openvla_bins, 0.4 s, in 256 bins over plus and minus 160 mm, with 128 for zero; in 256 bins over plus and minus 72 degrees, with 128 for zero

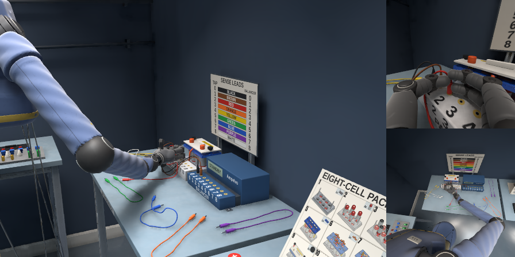R -86 104 2013, 39 -19 90, 92 7 -39, 0, tips 0 -12 159, 15 3 158, -15 12 160. Base. Camera 690, -2 -97 -25

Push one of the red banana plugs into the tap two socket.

129 131 129 128 128 128 0 128 128 128 128 128 128 128 128 128 128 128 128
